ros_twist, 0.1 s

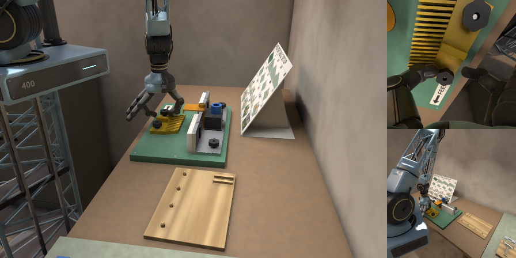R 268 380 47, 0 0 -100, -73 -68 0, 42, tips 0 -36 159, 30 125 157, 0 29 160, -30 125 156. Base. Camera 942 -490 518, -47 77 -44, 86 52 -1

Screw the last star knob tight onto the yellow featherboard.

twist: {linear: {x: 0.043, y: 0.055, z: -0.001}, angular: {x: 0.00, y: 0.00, z: 0.11}}
gripper: {position: 0.035}
thumb: {thumb_x: 0.000, thumb_y: 0.000, thumb_z: 0.000}
index: {index_x: 0.000, index_y: 0.000, index_z: 0.000}
middle: {middle_x: 0.000, middle_y: 0.000, middle_z: 0.000}
ring: {ring_x: 0.000, ring_y: 0.000, ring_z: 0.000}
cmd_vel: {linear: {x: 0.000, y: 0.000}, angular: {z: 0.00}}
